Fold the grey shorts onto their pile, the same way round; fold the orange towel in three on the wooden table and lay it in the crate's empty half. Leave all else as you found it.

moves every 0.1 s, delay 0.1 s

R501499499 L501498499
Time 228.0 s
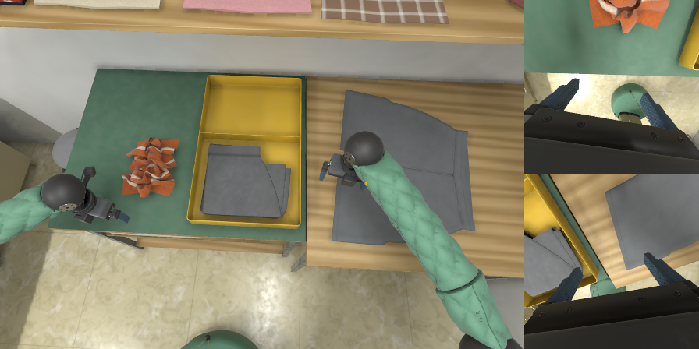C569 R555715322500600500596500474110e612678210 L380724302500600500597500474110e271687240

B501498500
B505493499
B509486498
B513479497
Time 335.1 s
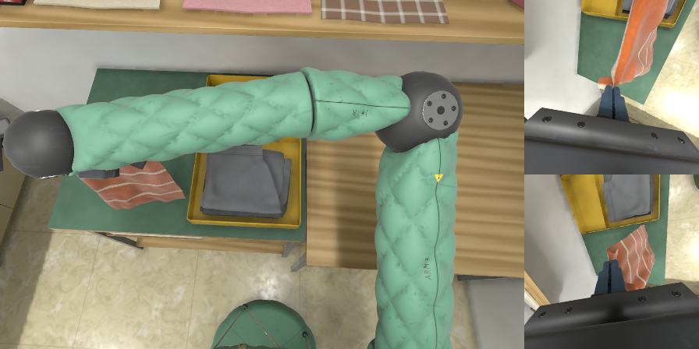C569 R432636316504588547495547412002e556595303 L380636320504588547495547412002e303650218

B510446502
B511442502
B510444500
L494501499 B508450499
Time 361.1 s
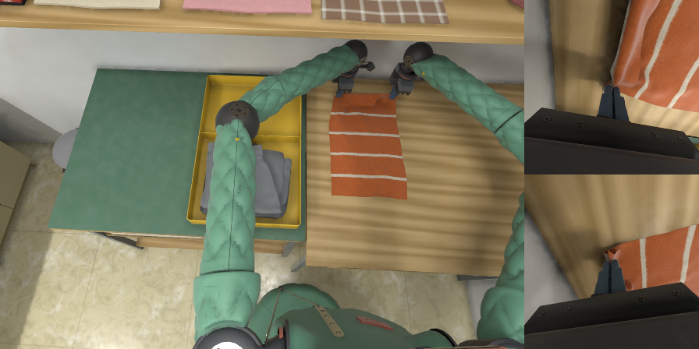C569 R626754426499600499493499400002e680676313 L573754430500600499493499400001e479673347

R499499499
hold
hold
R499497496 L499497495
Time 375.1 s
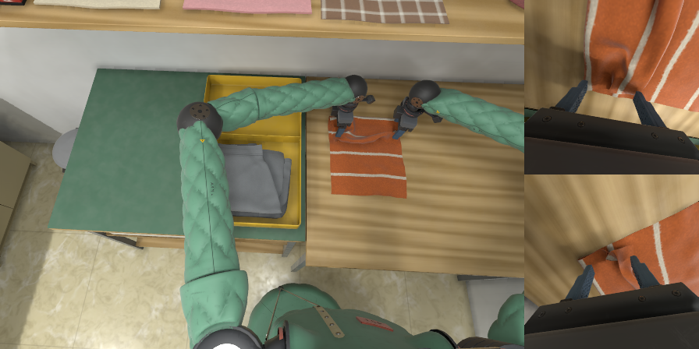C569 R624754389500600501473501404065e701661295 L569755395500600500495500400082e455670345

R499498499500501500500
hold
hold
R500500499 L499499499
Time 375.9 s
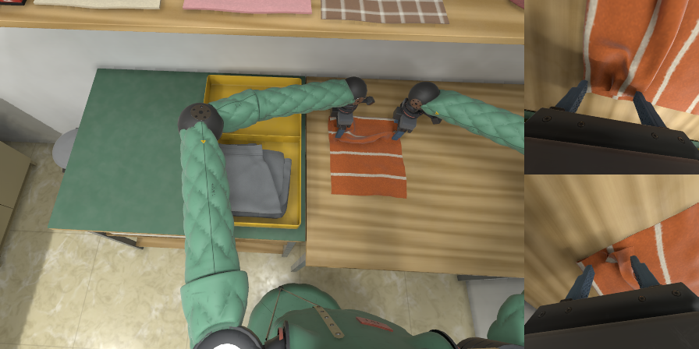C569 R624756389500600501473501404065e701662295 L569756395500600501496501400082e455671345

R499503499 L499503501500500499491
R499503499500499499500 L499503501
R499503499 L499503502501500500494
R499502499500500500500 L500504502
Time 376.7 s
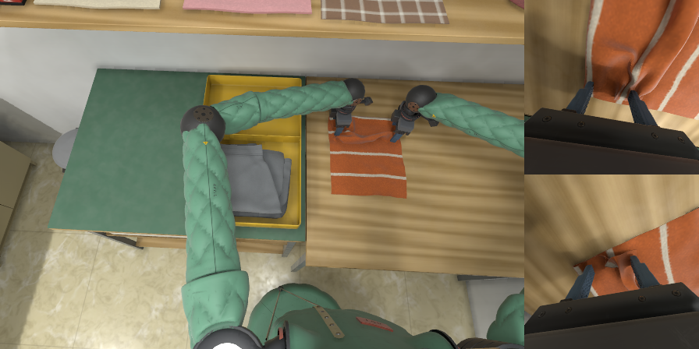C569 R624760389500600500473501404065e700664295 L569760397500600501497501400059e456674345

R499500499 L499500501
hold
hold
L499499499
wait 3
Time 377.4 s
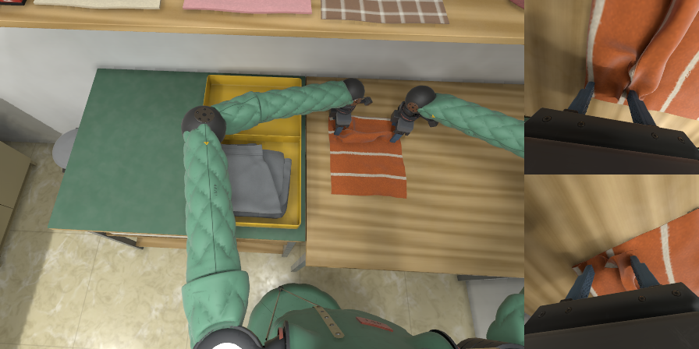C569 R624761389500600500473501404065e700665295 L569761398500600501497501400059e457674345

hold
R499499499
R499500499
hold
R500500499
hold
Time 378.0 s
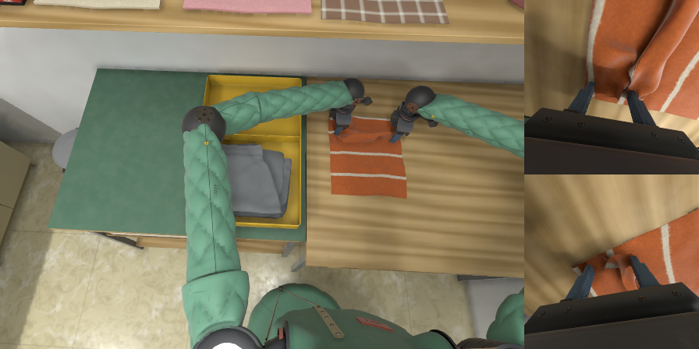C569 R624761389500600500473501404065e700665296 L569761398500600501497501400059e457674345

R499500498500499500506
R499500497500497500500
R500500496501496500511
R500500496501495500500
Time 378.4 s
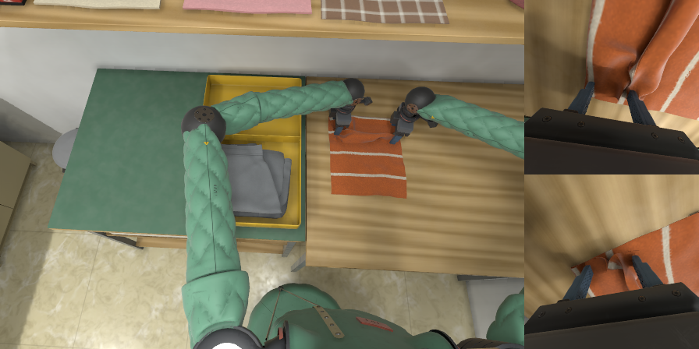C569 R624762389500600501476501403076e700665295 L569761398500600501497501400059e457674345

R501500496500495500505
R501500496500496500500
R500500496500496500506
R500500496500496499500
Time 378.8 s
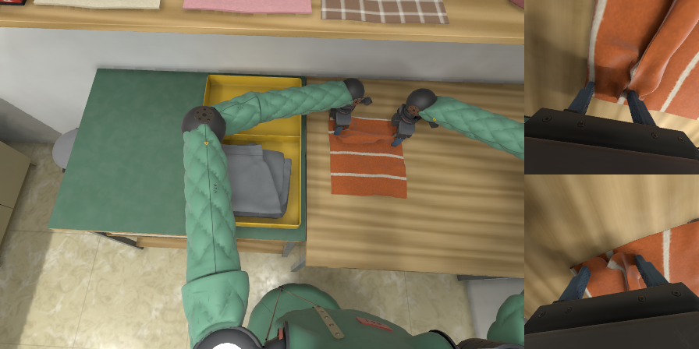C569 R625762387500600501482501402086e701665294 L569761398500600501497501400059e457674345

R500500495500496499505
R501500495500496500500
R501499496500497500506
R500500496500497500500
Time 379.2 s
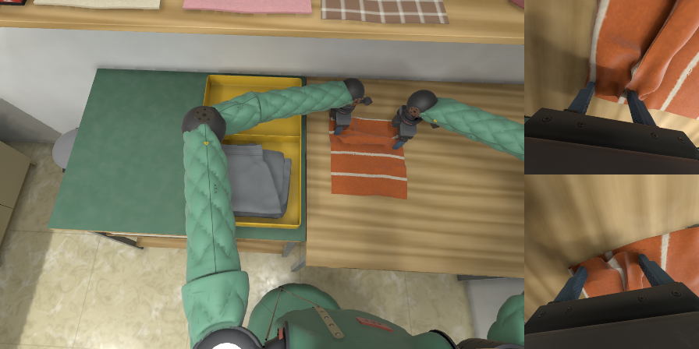C569 R625762386500600501488501401097e702665293 L569761398500600501497501400059e457674345

R500500496500497500505
R500499496500497500500
R500500496501497500506
R501500495
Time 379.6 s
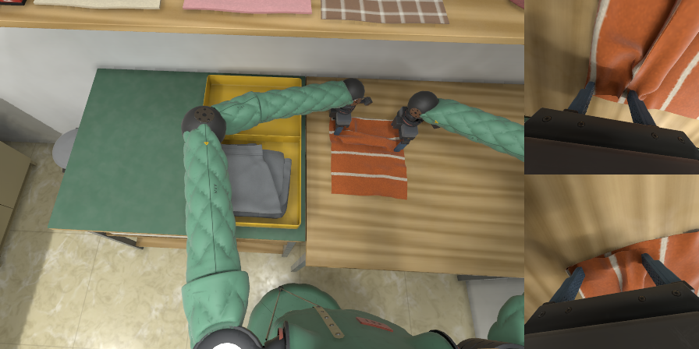C569 R625762385500600501492501400108e703665292 L569761398500600501497501400059e457674345

R501500496500498499500
hold
hold
hold
L499494499
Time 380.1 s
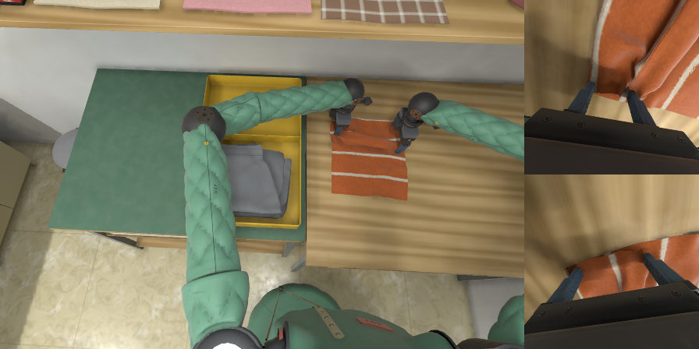C569 R626762384500600501495501400108e703665292 L569761398500600501497501400059e457674345

L499490499
L500488498500501500500
L500488497500501500505
L500490495500500500500
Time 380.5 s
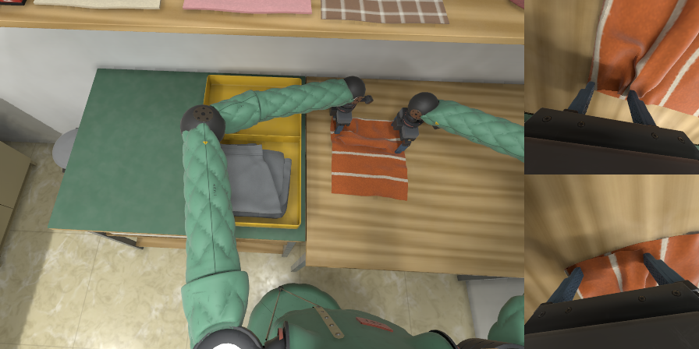C569 R626762384500600501495501400108e703665292 L569758398500600501496501400059e457673345

L500494492500499500512e505499501
L502497489500498500500
L502497488500498500500
L502500491500498500500
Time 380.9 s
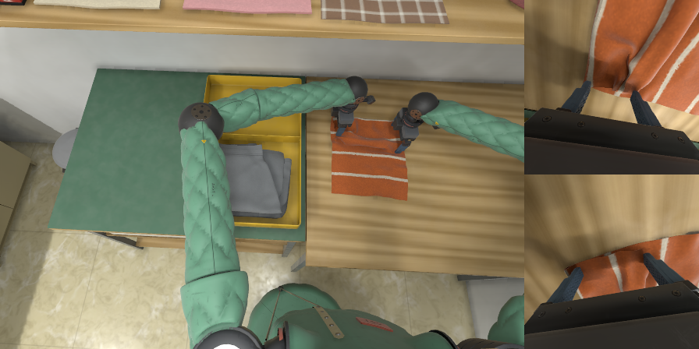C569 R626762384500600501495501400108e703665292 L570755395500600501497501400071e456671345

L501503497500497500500
L500507499
L499509499500498500500
L499509499
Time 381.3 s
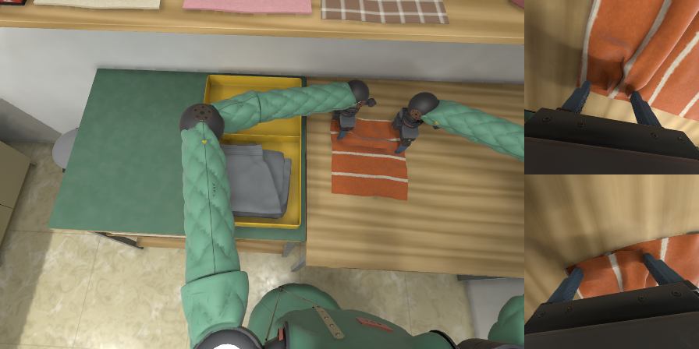C569 R626762384500600501495501400108e703665292 L570757393500600501501501400071e456672345

L500507499500499500500
hold
hold
hold
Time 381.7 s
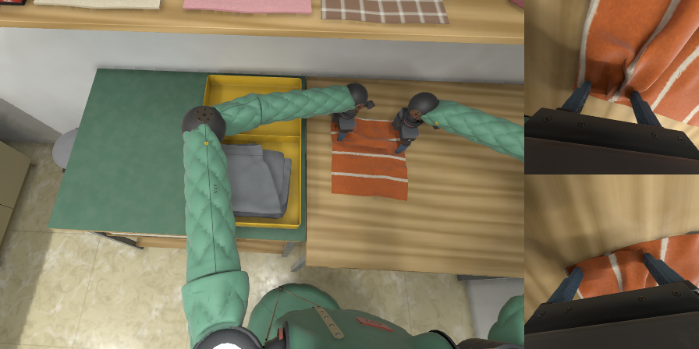C569 R626762384500600501495501400108e703665292 L571761393500600501502501400071e457674345

L499499499
L499500499
hold
L499500499
L499500499
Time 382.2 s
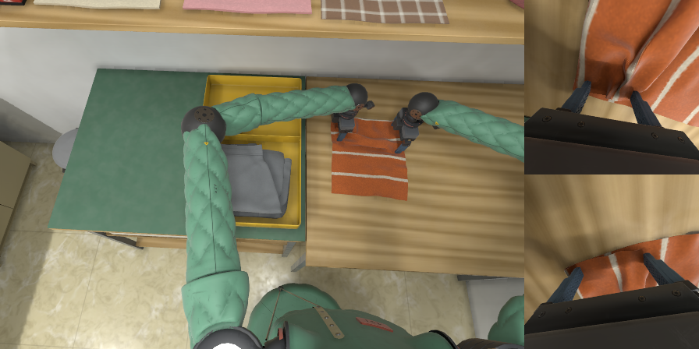C569 R626762384500600501495501400108e703665292 L571761393500600501502501400071e457674345

L499500499
L499500499500501500505
L498500498500504500500
L497500496500505500509
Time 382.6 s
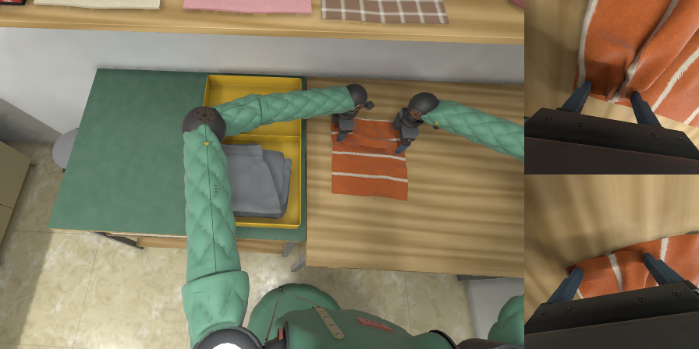C569 R626762384500600501495501400108e703665292 L570761393500600501502501400071e457675345

L496500496500505500500
L496500496500505500514
L497500497500504500500
L497500497500504500518
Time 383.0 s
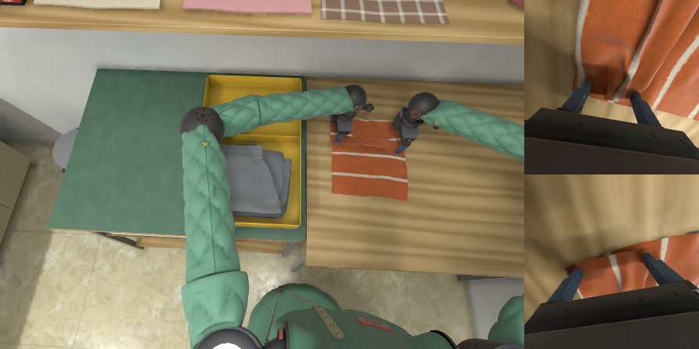C569 R626762384500600501495501400108e703665292 L570761391500600500494500400073e456675344

L497500496501504500500
L497500496501504500505
L496500497500504500500
L497500497500504500505
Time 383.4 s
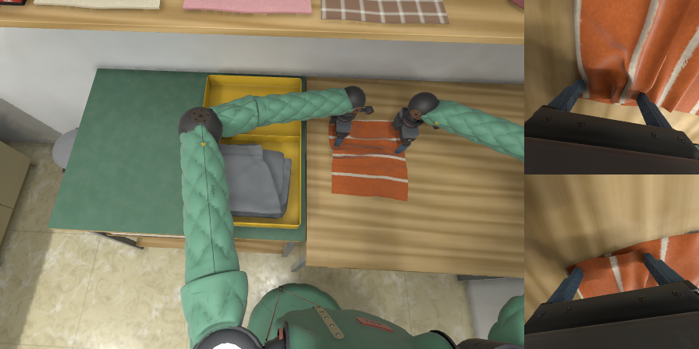C569 R626762384500600501495501400108e703665292 L569761390500600501489501401095e454675344

L497500496501503500500
L497500496501503500505
L496500496500503500500
L497500497500503500505
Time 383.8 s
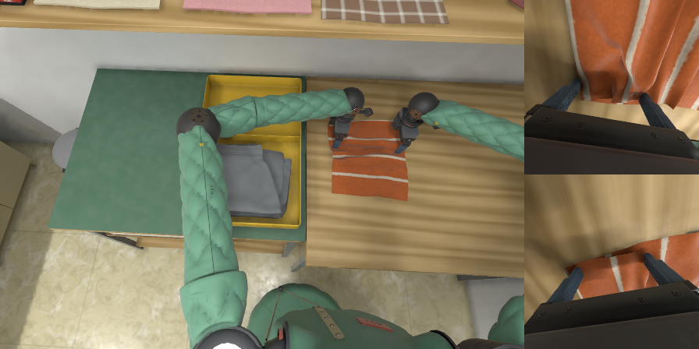C569 R626762384500600501495501400108e703665292 L568762389500600500484500401105e453675344

L497500497501503500500
L497500497501503500500
hold
hold
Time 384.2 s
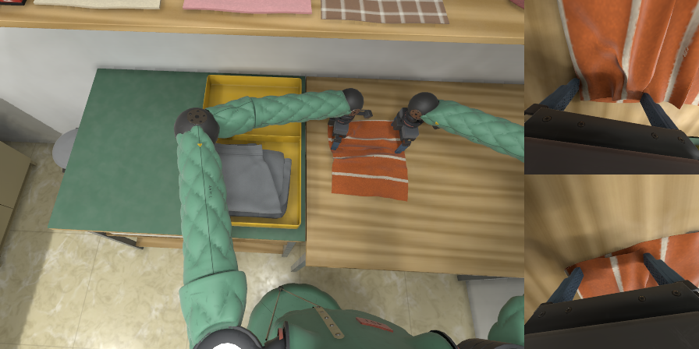C569 R626762384500600501495501400108e703665292 L567762388500600500480500402110e452675344

hold
L499497499500499500497
L499493499
L499490499500499501496
L499489498500498501490
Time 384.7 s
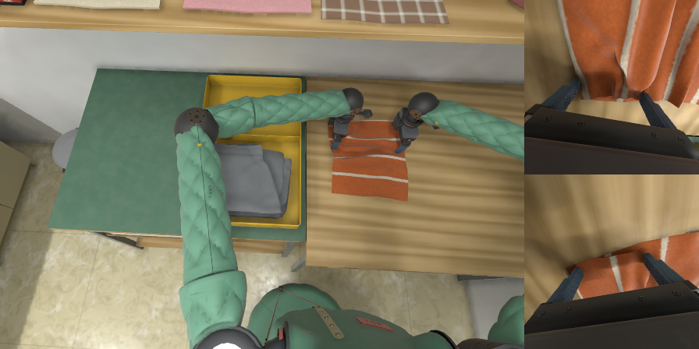C569 R626762384500600501495501400108e703665292 L567761388500600500480500402107e452675344

L499492495500498500488
L498496493500499500484
L498499492
L498500493
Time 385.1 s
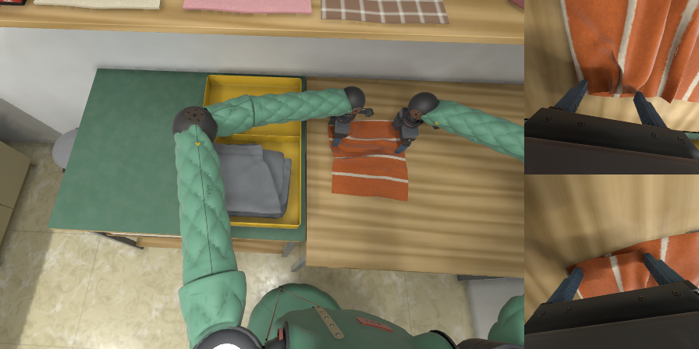C569 R626762384500600501495501400108e703665292 L567758387499600500483500402081e451673344

L499503495
L499505497
L499506498
L499505499
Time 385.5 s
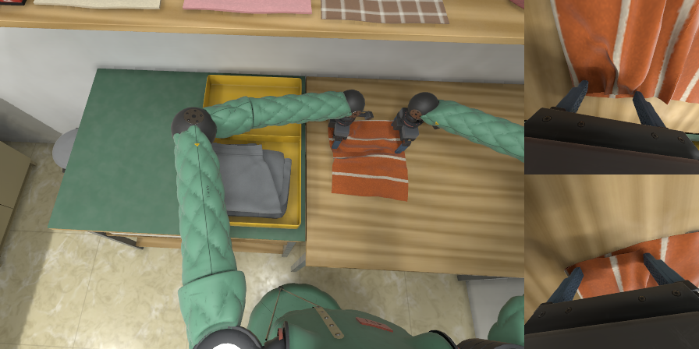C569 R626762384500600501495501400108e703665292 L567760385499600500483500402081e451674343

hold
hold
hold
hold
L499500499
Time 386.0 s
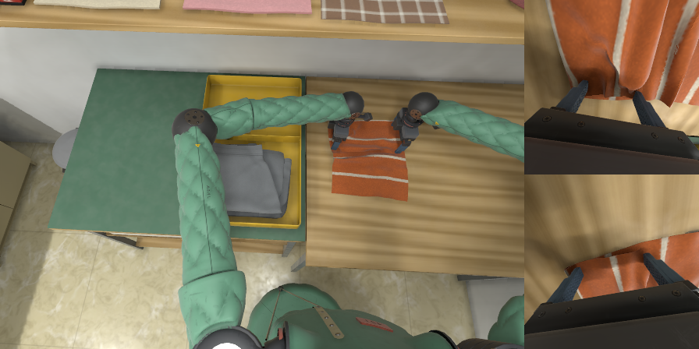C569 R626762384500600501495501400108e703665292 L567761385499600500483500402081e451675343

hold
L500501499
L500501499
L499501499
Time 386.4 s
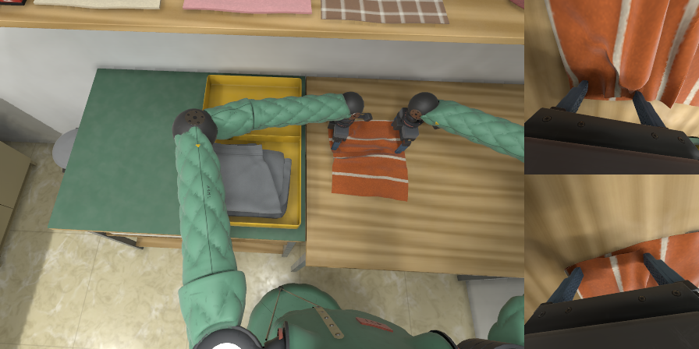C569 R626762384500600501495501400108e703665292 L567762385499600500483500402081e451675343

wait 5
L499501499499500500500
L500501499
hold
L499500499499500499505
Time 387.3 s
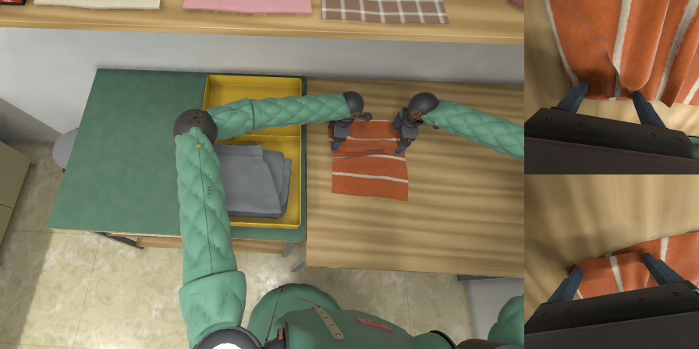C569 R626762384500600501495501400108e703665292 L567762385499600499483499402081e451676343

L499500500
L499501502500500500505
L500501502
L499501502500500500506
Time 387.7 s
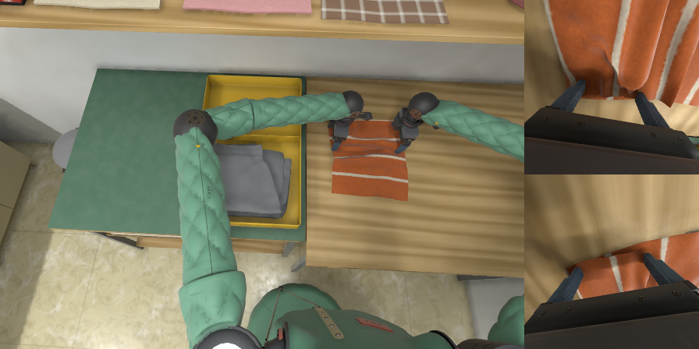C569 R626762384500600501495501400108e703665292 L567762385500600499483499402090e451676343

L499500502
L499501502499499500505
L499501502
L499501502499500500505
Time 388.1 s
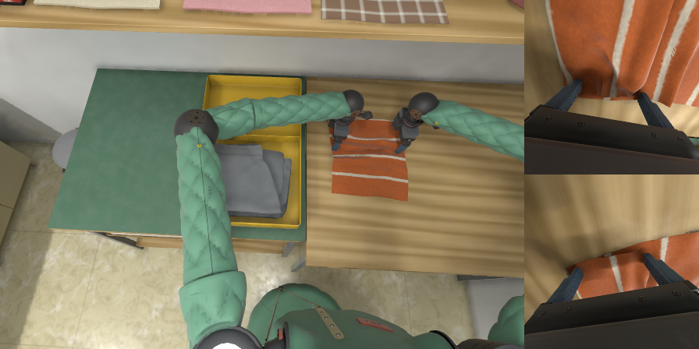C569 R626762384500600501495501400108e703665292 L567762386500600499483499401100e452676343

L499501502
L498501502500500500505
L498501502
L499501502499499500500
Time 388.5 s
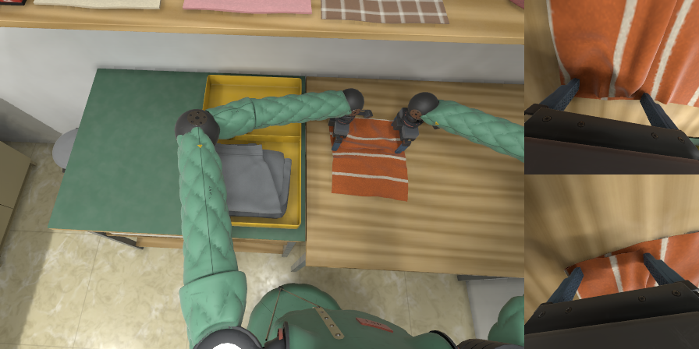C569 R626762384500600501495501400108e703665292 L567762388500600499483499401110e452676344

hold
hold
hold
L498496500499500500497
L498492500499501500494
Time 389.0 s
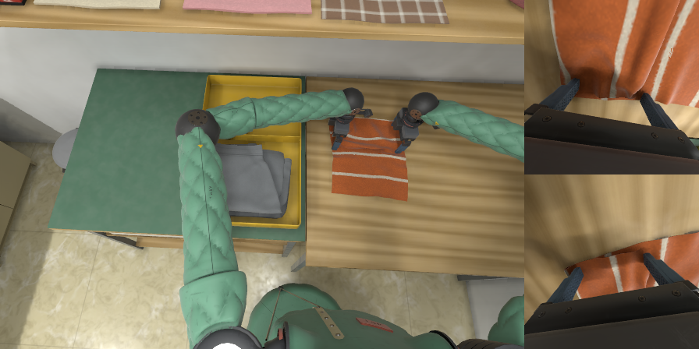C569 R626762384500600501495501400108e703665292 L568762388500600499484499401110e453676344

L500488500500502500496
L501486499500503500500
L503488498500506500496
L505492498500509500486
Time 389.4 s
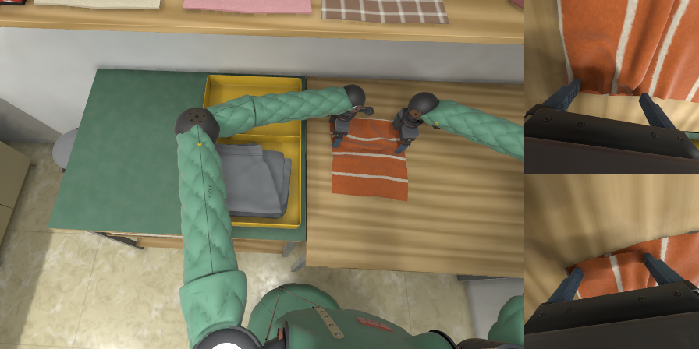C569 R626762384500600501495501400108e703665292 L568758388500600499481499402106e452674344

L508495498500512500500
L510497498500513500492
L511497497500514500500e517501503
L509498497500513500497e516500503
